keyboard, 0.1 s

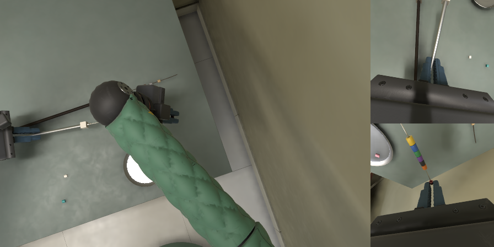R -26 811 81, 52 85 -4, 7 0 100, 7. L -381 853 40, 48 87 8, 17 0 -98, 7. Camera 1677, 1 100 8, 100 -1 0

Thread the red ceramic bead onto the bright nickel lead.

R> a1 x1 L> x7
